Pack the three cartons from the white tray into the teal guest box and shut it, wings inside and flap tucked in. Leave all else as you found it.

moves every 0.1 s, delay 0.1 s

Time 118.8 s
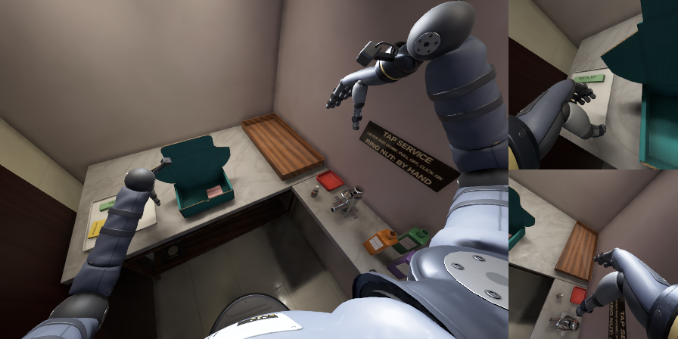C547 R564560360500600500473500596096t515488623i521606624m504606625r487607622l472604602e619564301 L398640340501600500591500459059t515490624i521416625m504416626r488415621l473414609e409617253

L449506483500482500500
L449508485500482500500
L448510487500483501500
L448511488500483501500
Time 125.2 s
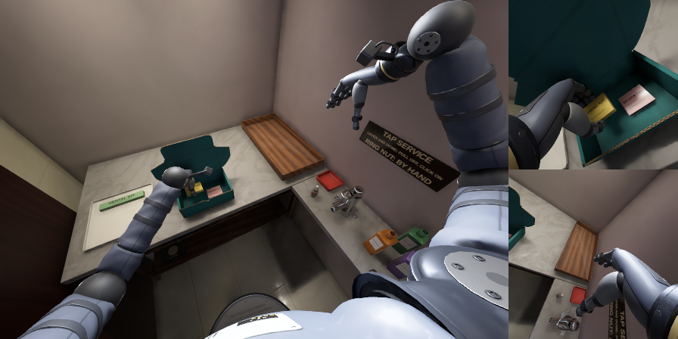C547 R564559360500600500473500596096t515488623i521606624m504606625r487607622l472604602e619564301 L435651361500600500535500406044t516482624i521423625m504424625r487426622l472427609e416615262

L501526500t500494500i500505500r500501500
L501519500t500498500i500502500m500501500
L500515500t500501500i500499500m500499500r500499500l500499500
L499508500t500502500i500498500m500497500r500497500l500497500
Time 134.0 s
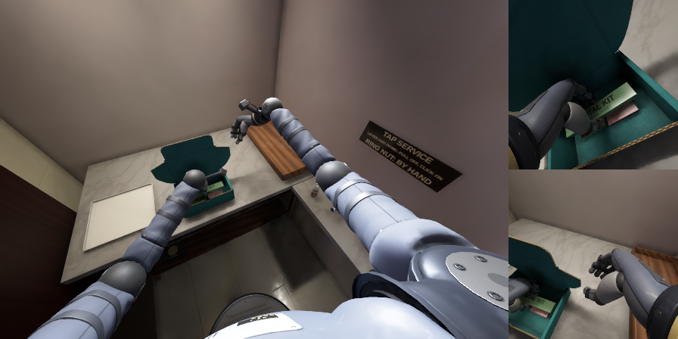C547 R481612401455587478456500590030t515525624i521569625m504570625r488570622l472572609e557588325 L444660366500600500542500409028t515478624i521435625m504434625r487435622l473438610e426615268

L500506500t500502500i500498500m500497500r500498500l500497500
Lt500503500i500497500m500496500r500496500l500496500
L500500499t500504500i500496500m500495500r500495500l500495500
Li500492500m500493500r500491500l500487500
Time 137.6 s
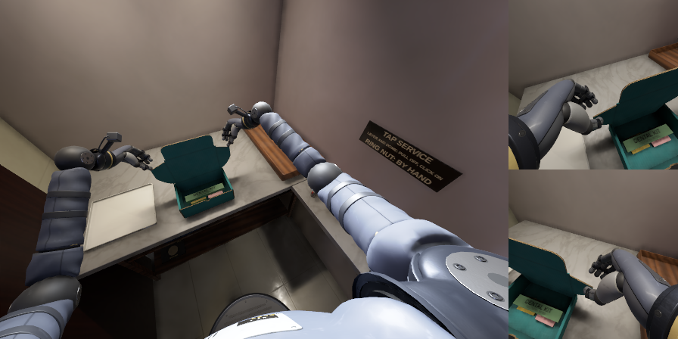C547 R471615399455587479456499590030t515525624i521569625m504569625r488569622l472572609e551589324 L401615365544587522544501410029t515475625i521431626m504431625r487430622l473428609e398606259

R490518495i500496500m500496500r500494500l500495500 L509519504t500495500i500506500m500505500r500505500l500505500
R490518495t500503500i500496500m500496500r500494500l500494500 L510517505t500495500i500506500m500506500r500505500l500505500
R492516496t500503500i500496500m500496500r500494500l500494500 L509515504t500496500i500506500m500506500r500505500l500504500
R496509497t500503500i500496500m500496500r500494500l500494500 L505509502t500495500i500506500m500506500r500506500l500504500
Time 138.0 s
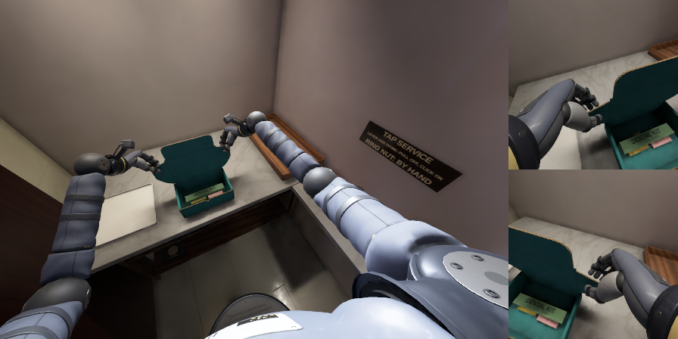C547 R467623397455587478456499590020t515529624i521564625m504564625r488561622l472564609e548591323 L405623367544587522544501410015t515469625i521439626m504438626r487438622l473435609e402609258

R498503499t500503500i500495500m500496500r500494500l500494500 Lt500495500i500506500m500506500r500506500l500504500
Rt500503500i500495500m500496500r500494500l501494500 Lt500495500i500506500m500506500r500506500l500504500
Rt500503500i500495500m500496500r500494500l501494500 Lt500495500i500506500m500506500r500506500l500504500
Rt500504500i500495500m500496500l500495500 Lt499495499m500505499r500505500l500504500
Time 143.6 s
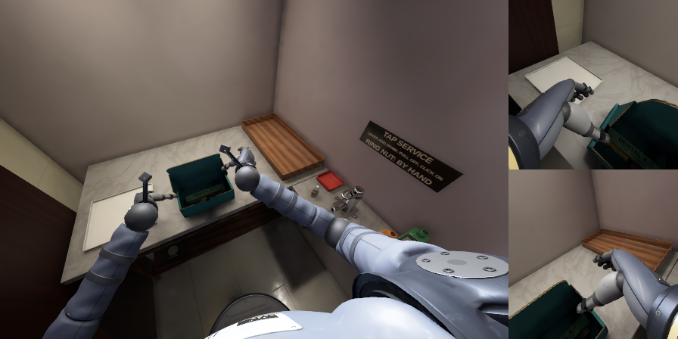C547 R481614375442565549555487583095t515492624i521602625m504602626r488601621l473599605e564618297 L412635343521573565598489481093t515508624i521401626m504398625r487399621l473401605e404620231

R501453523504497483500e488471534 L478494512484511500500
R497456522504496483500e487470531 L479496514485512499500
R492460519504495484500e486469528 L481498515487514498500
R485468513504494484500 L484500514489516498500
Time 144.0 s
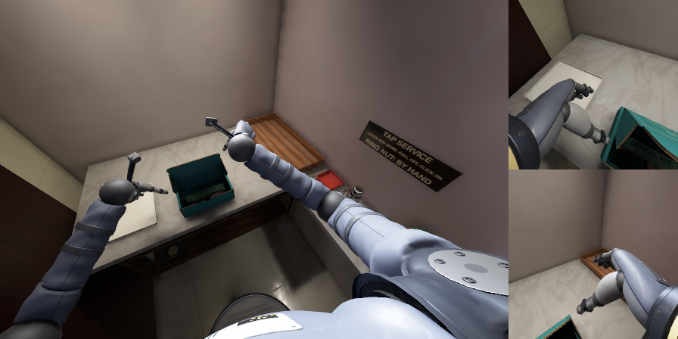C547 R481595385457575551544469584096t515491624i521602625m504602625r488603621l472602604e559606312 L403633348532585542593481468095t515509624i521398626m504398625r487397622l472398604e395612242

R478476507503492485500 L488502513492517498500
R469486501502489486500 L493504512495518497500
R462493496502488487500 L496507512498518495500
R457501492501487488500e476486506 L500509511501518494500
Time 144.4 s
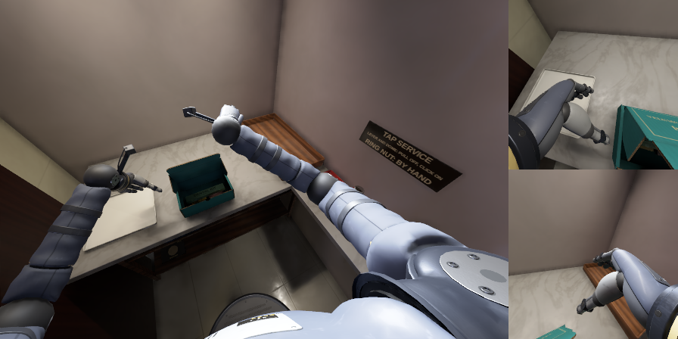C547 R470587387468581549524458587096t515491624i521602625m504602625r488603621l472602604e551595321 L399635353544587523580473447095t515509624i521398626m504398625r487397622l472398604e391605249

R453506489501486489500e475487504 L504511510503517494500
R452508487501486489500e473488502 L508511509505517494500
R452508486500486490500e471489500 L510512508507517493500
R452508487500486490500e469488498 L511513507508516493500
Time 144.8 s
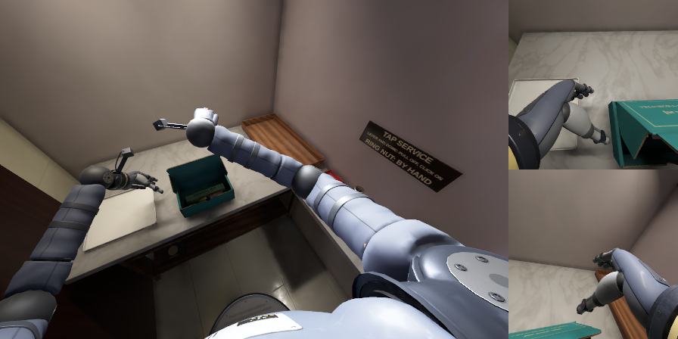C547 R450589382473586544499454589096t515491624i521602625m504602625r488603621l472602604e539589322 L402639357557581514561469427095t515509624i521398626m504398625r487397622l472398604e392604252

R451508487500485489500e469484498 L511514507508516493500
R451509487500485489500e471473502 L511513507508516492500
R453508487500486490500e473464504 L511512508507516492500
R461506490501489492500e476465502 L510512508507515493500
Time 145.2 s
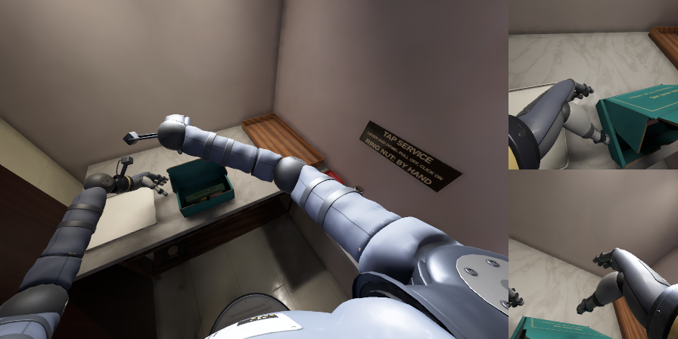C547 R429593377479590538472457586096t515491624i521602625m504602625r488603621l472602604e526581322 L407644360569572507538473411095t515509624i521398626m504398625r487397622l472398604e395605255

R471505492500491494500e480471500 L510511507507513494500
R486503496500495497500 L506507503504508497500
L503501501
R501500500
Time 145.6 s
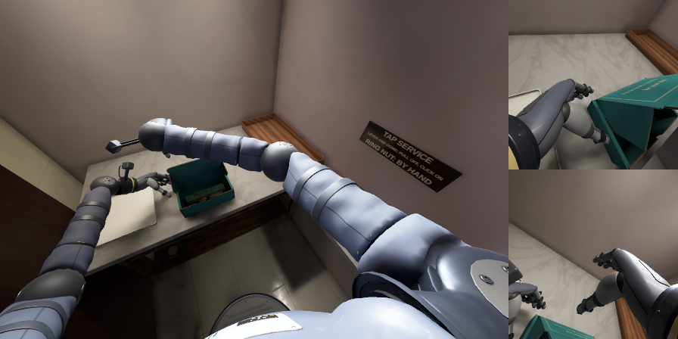C547 R419595374482591537460459582096t515491624i521602625m504602625r488603621l472602604e518569322 L410648362574567501521478405095t515509624i521398626m504398625r487397622l472398604e400605261

hold
hold
hold
R501500499 L501501500
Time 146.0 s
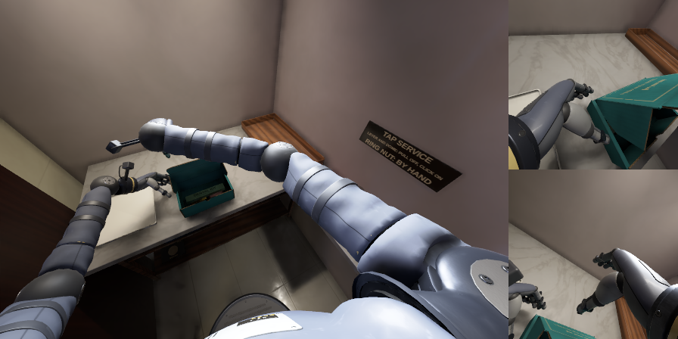C547 R419595374482591537460459582096t515491624i521602625m504602625r488603621l472602604e517570322 L410648362574567501522478405095t515509624i521398626m504398625r487397622l472398604e399605261

R503501496 L507504500
R505503493e507498504 L513507500
R507506490e509496506 L515508500
R507506488e509504503 L514507499
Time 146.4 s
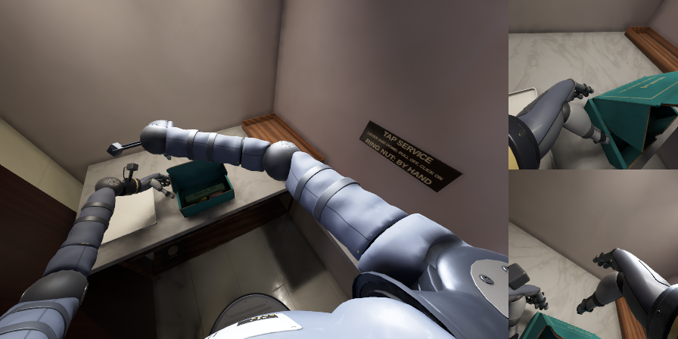C547 R420596372482591537460459582096t515491624i521602625m504602625r488603621l472602604e519570323 L414650362574567501522478405095t515509624i521398626m504398625r487397622l472398604e400606261

R506506489 L510507497
R506506489 L505507496
R508510485499500499500 L502504497
R511518478498500499500 L501501499
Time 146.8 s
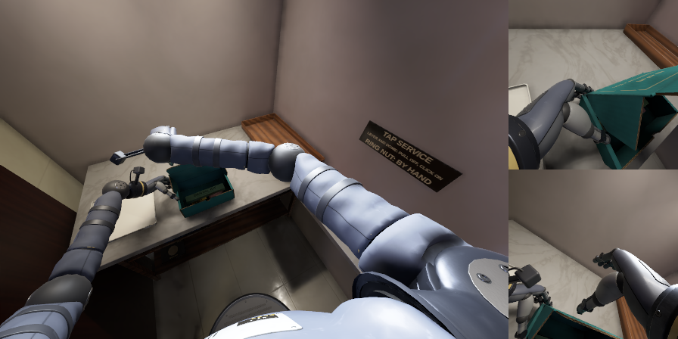C547 R423599367482591537460459582096t515491624i521602625m504602625r488603621l472602604e522572324 L417653361574567501522478405096t516509624i521398626m504398625r487397622l472398604e402608260

R514526472498500499500
R516533467498499499500e515521498 Lt498500500
R516539468497500499500e514522496
R514543471497500499500t501498500e511523494 Lt498499500
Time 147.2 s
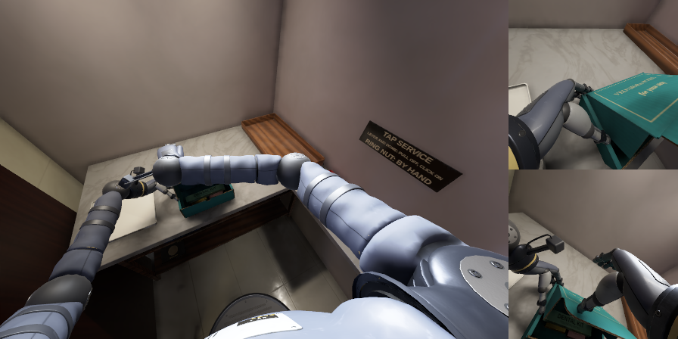C547 R429611354483592534459462583095t515492624i521602625m504602625r488603621l472602604e528579324 L417653361574567501522477405096t516510624i521398625m504398625r487397622l472398604e402608260

R512547476498500498500 Lt498499500
R510549481498500498500
R507548486 Lt497498500
R505546489t500498499e503520489 L500501500
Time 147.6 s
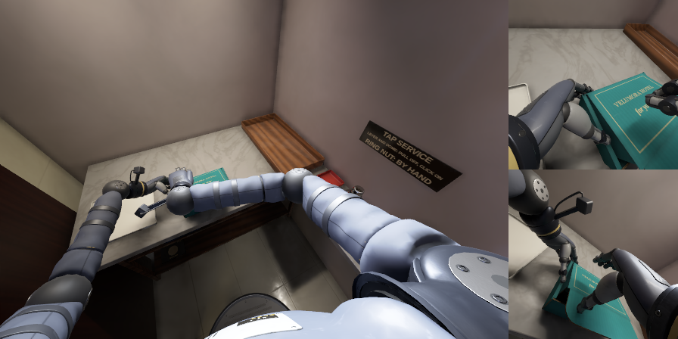C547 R434631344485594531459466584095t515493624i521602625m504602625r488603621l472602604e532590320 L417653361574567501522477405096t516510624i521398625m504398625r487397622l472398604e402608260

R503540492502500501500t500497499e502516490
R502533496504500502500e502515490 Lt497497500
R500526499507500504500e501513490
R499521502509500505500 Lt497495501
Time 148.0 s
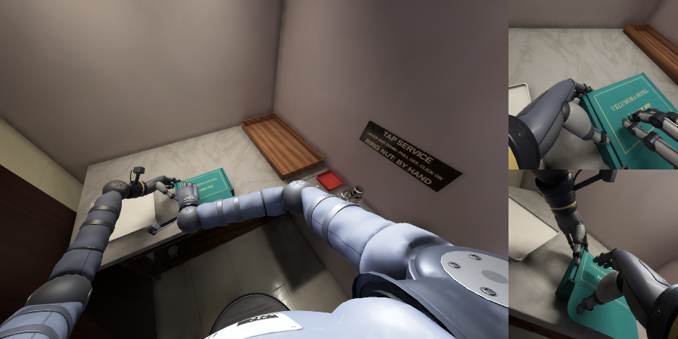C547 R435647342483592534459462583096t515491624i521602625m504602625r488603621l472602604e533598316 L417653361574567501522477405096t516510623i521398625m504398625r487397622l472398604e402608260

R499519505510500505500
R499518504510500505500
R503514496507500503500
R507508488502500501500t502502501
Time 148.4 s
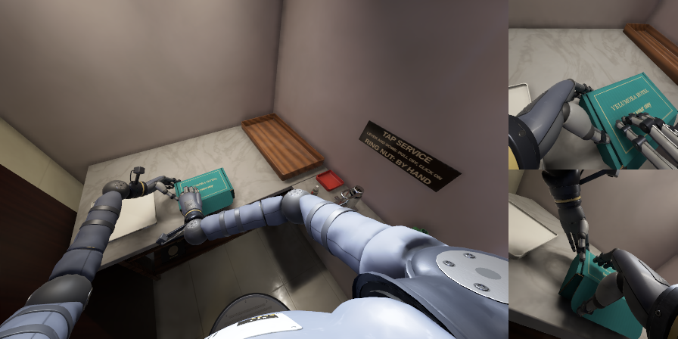C547 R434653342477586546462449577096t514488623i521602625m504602625r488603621l472602604e533602312 L417653361574567501522477405095t516508624i521398625m504397625r487397622l472398604e402608260

R510499482495500497500t502503501
R511490481490500494500t501505502e508496506 Lt496496500
R507490487491500496500t500503501e505494506
R503496495t499501500e501497503
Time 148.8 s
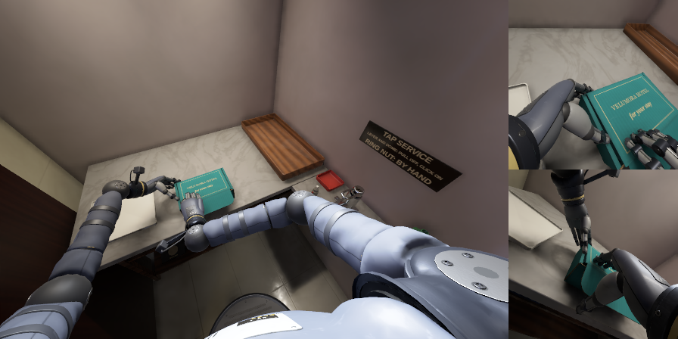C547 R439652334481591538459458581096t516491624i521602625m504602625r488603621l472602604e536604312 L417653361574567501522477405095t516508624i521398625m504397625r487397622l472398604e402608260

hold
hold
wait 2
R500501501
R499501502
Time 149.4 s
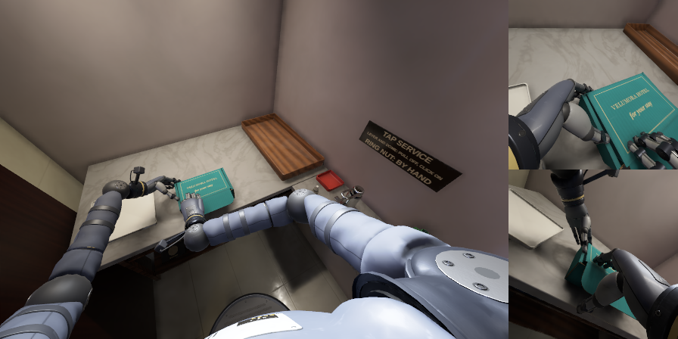C547 R439652334481591536459459582096t515491624i521603625m504603625r488603621l472602604e537603312 L417653361574567501522477405095t515508624i521397625m504397625r487397622l472398604e402608260

Li500501500m501501500
hold
Rm501499500
Lt496496500
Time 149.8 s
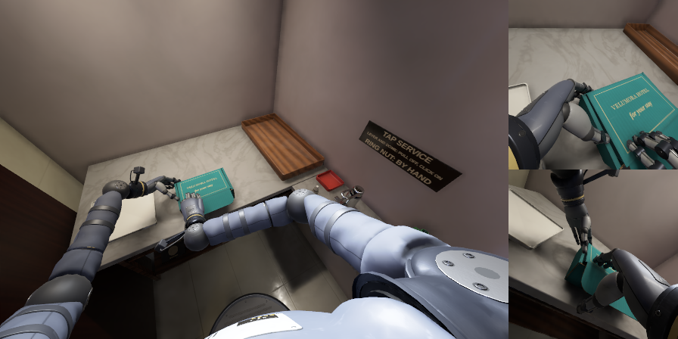C547 R439652334481591536460459582096t515491624i521603625m504603625r488603621l472602604e536603312 L417653361574567501522477405095t515508624i521398625m504397625r487397622l472398604e402608260

R498502504502500501500
R495504511506500502500i501499500
R493504514507500503500
R494502512506500503500
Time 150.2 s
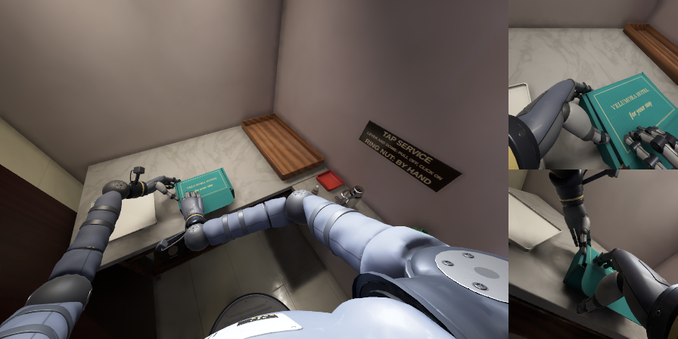C547 R438653337480589542460454579095t515491624i521602625m505602625r488603621l472602604e536603312 L417653361574567500522477405095t515507623i521398625m504397625r487397622l472398604e402608260

R495501509505500503500i500501500m499500500
R496500509505500503500
R495497512
R493492516499500499500t501505502
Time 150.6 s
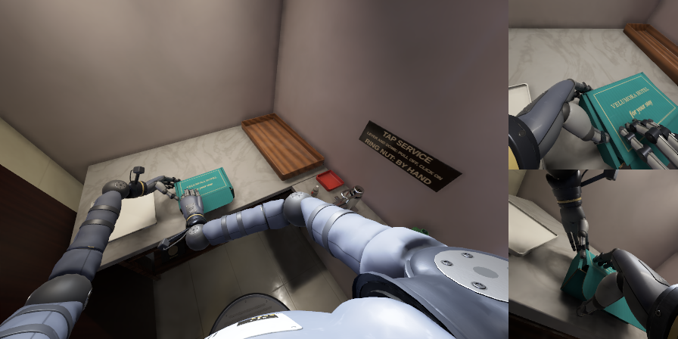C547 R435653341476585548462447576096t514487623i522603625m504602625r488603621l472602604e534604311 L417652361574567501522477405095t515506624i521396625m504396625r487396622l472398604e402608260

R491486519495501497500t501507502 Li500503501m500504500r500501500
R492484519492501496500t501511503i499499500e492482512 Li500505502m500505501
R492483520491501496500t502509503r500497500 Li500507502m500506501r500503500
R491485520491500496500t501510503i500496501m500497501r500495500l500496502 Lt496498500i500508503m500507501r501503500
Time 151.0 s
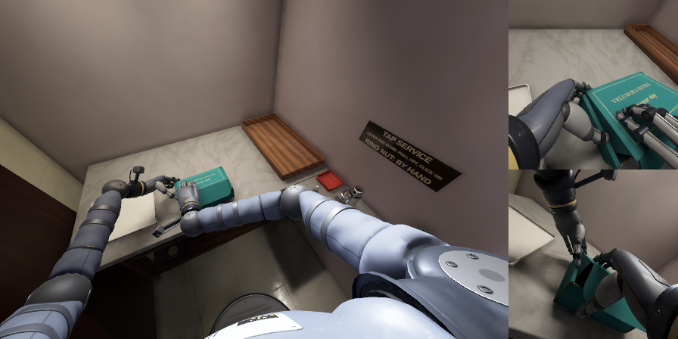C547 R432647347479589541461454579096t514485622i521604625m504604625r488603621l472602604e532600314 L417652362574567501522477405096t515506624i521393624m504394625r487395621l472398604e402608260

R491489520492500496500i500495502m500496501 Li500509503m500507501
R491492521494500497500t500507502i500497501r500499500 Lm500507501
R490495521496500498500t500504501i500499500m500499500r500499500 Li501508502m500507501r500502501
R490496520497500499500i500501500r500499500 Li501507502r500501500
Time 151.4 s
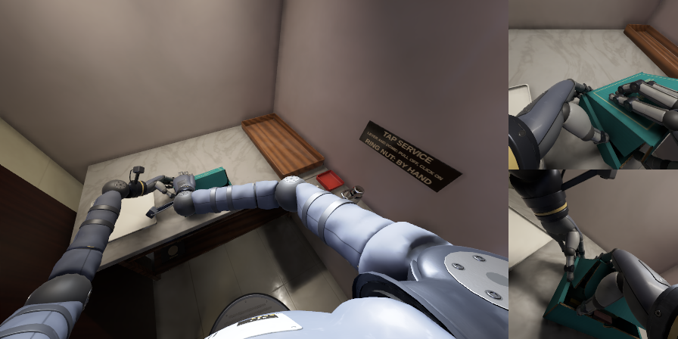C547 R429643354484593533458463583096t515489623i521600626m504601626r488599621l472598605e528594316 L417652362574567501522477405094t515506624i521397625m504397625r488398621l472398604e402608260

R495494511499501500500t501502501i500502499m500502499r500504500l500503499 Lr500499500
R504491493502501501500t501503502
R512487478505500502500i500501500m500501500l500503499e516502505
R516482469507500503500t501504501e520503506
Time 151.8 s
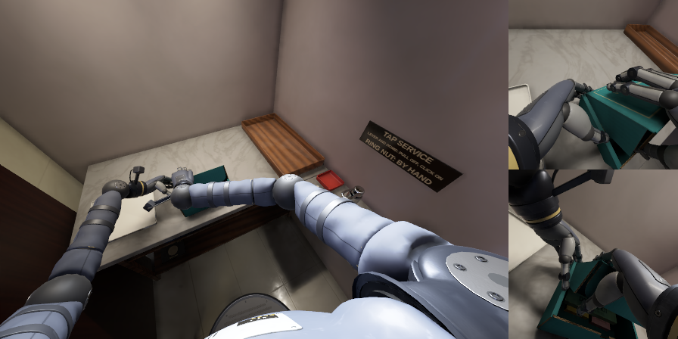C547 R429640355484593533459463583096t514489623i521602625m504602625r488602621l472601604e526592316 L417652361574567501522477405093t515506624i521398626m504398626r488397621l472398604e402608260

R516477467506500503500t501503501e518503505
R515475468505500503500e515502504 Li500505501
R511469477501500501500t500499500e509494506 Lm501503500
R506464489496500498500e501485509 Lt497498500i499503501
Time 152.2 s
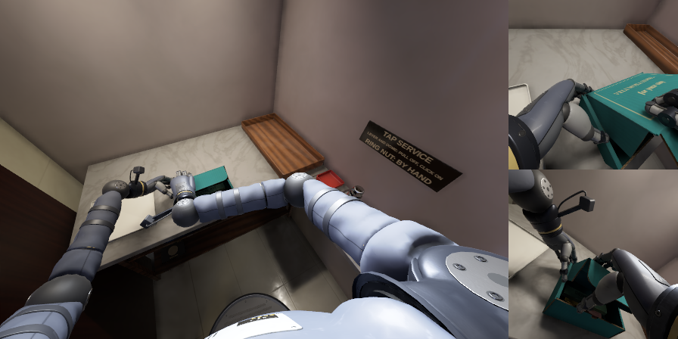C547 R435630343479589541461454580095t515493625i521602625m504602625r488603621l473600605e534593319 L417652361574567501522477405092t515506624i521400626m504399626r488397621l472398604e402608260

R500465502491500495500t500507500i500494500m500491500r500491500l500493503
R495472511488500493500t500511500i500490500m500488500r500488500l500490504 Lm500502500
R494482511490500495500t500511500i500490500m500488500r500488500l500488504 Li500503501
R497492506t500509499i500490499m500488500r500488500l499494501 Li500502501m500501500
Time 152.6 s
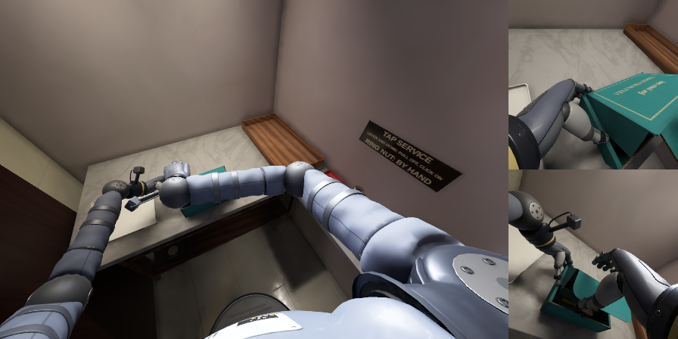C547 R434617344486595528458468585077t515501625i521594626m504593625r488593621l473589609e532586322 L417653361574567501522477405092t515507624i521399626m504399626r488397621l472398604e402608260

Rt499504500i500490500m500495500r500495500l499499499
R500500500500500500500t500505500i500496500m500495500r500495500l499502499 Lt497497500i500501500
R500500500t500502500m500499500l499502498 Lm499500499
Rt500507500i500499500m500498500 Lt498497500
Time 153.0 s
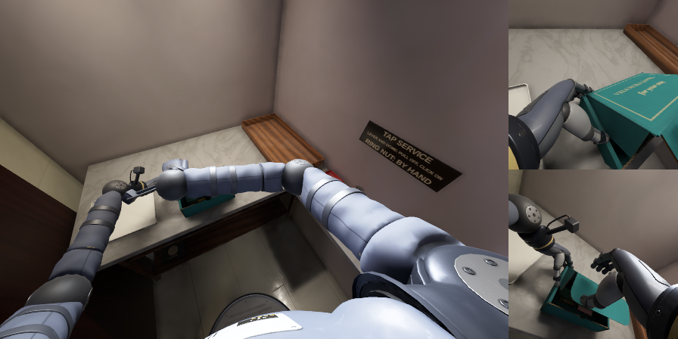C547 R434616345487596526458471586061t515508625i521584626m504584625r488584621l474583611e531584323 L417653361574567501522477405092t515506623i521400626m504399625r488397621l472398604e402608260

Rt499500500i500500499 Lm500499500
Rt500505500i500496500m500497500 Li499500500m500498501
R501500499t500499500i500499500m500499500 Li499499500
Rt500500499i500499500
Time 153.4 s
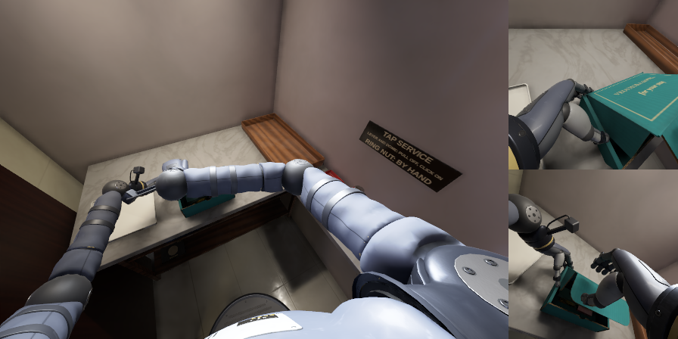C547 R434616345487596526458471586055t515512625i521583625m504582625r488583621l473585609e531584323 L417653361574567501522477405092t515506623i521400626m504398625r488397621l472398604e402608260

Rt500499500
R500500500 Lt498498501i500500499
hold
hold
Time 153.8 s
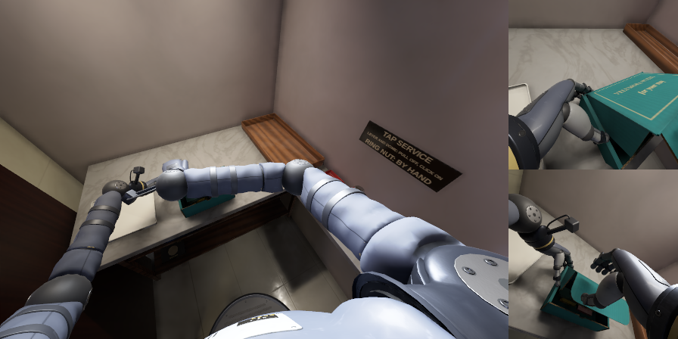C547 R434616344487596526458471586056t515511624i521582625m504582625r488583621l473585609e531584323 L417653361574567501522477405093t515506624i521399625m504397626r488397621l472398604e402608260

R498505505497500498500 Lt498498500i500499500
R496511510494499497500
R495513513493499497500
R496514512493499497500
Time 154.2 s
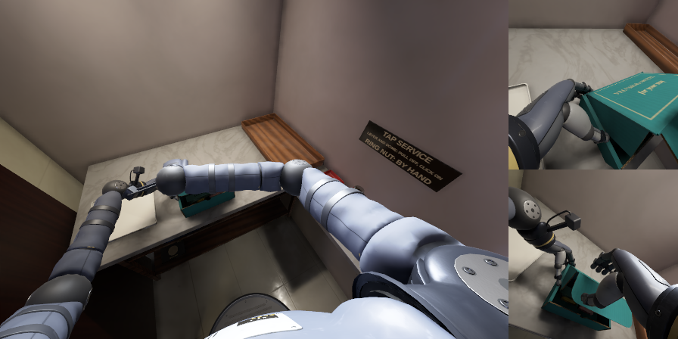C547 R433619347490597521456477587056t515511625i521582625m504582625r488583621l473585609e530584323 L417653361574567501522477405093t515506624i521398625m504397626r488397621l472398604e402608260

R497516507
R499519503499500499500
R499520503e499505497
R498519506500500500500e498503498
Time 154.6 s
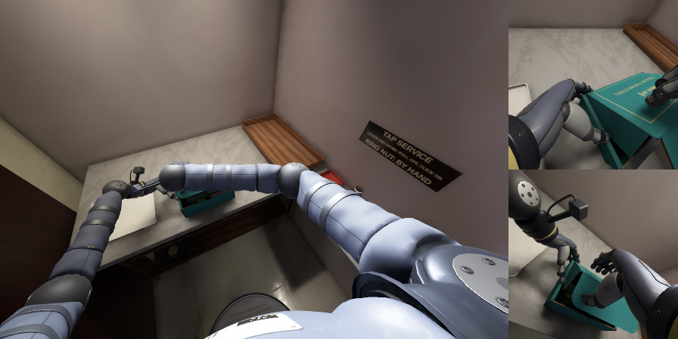C547 R432626349492598516455483588057t515511625i521582625m504582625r488583621l473585609e528586321 L417653361574567501522477405093t515506624i521398625m504397626r488397621l472398604e402608260

R496518509e496499499
R495518510e495494501
R496518508t500503500e496497500
R499519503t501504500
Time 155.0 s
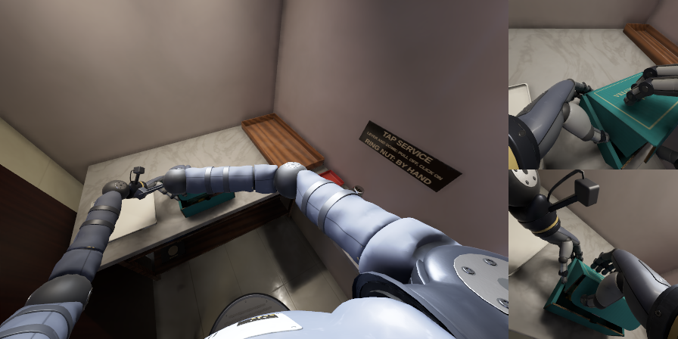C547 R430633353492599515455483588059t515508624i521582625m504582625r488583621l473585609e527585321 L417652361574567501522477405093t515506624i521398625m504397626r488397621l472398604e402608260

R502520498501500501500t501506500
R503520495503500502500
R504520494507500503500t501507500 Lm500501499
R504518493509500504500t501508500e508520491 Li501501500
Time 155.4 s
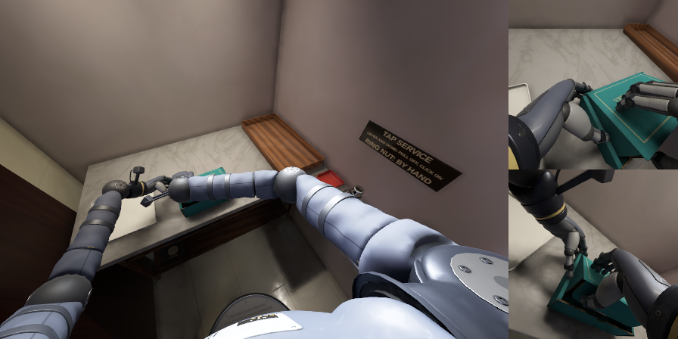C547 R431641351491598518455480587059t515508624i521582625m504582625r488583621l473585609e527588320 L417652361574567501522477405093t515506624i521397625m504397626r488397621l472398604e402608260

R506509490507500504500t501506500i500498500m500498500r500494500l500494500
R507499487t500509500i500495500m500496500 Li501501501
R509492483500500500500
R510491480498500499500t500506500i500495500m500495500r500497500l500498500
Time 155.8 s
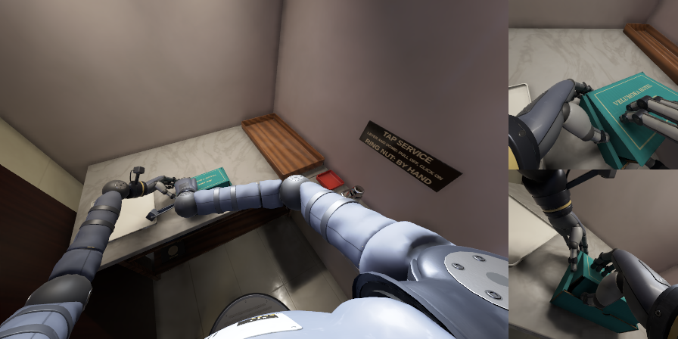C547 R433643347486595526456470585053t515514624i521581625m504583625r488578622l473579609e531594317 L417653361574567501522477405093t516506624i522397625m504398625r488397621l472398604e402608260

R507494486t500496500i500502500m500499500r500505500l500506500 Li499500500m500500501
Rm500501500
Ri500503500
hold
